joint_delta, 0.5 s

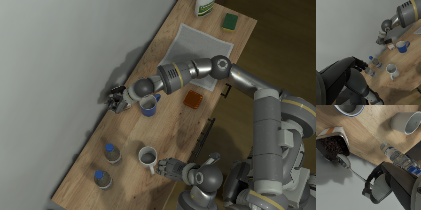R joints 133 8 -99 59 -89 42 69, 890 84 212, 95 17 -26, -31 57 -76, 0, tips 15 32 90, 16 42 91, 6 38 53, -9 36 47, -18 35 43. L joints 146 63 -51 124 100 -115 61, 502 240 390, 0 0 -100, -100 0 0, 81, tips 13 10 103, 18 -89 104, 3 -90 105, -11 -90 102, -24 -88 86. Torso joints 126. Camera 453 461 1470, 18 -34 -92, -88 -47 0

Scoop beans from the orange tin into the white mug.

R466541493549458419529501t502510495i502491494r500499500l500500500 L500500500500500500500500
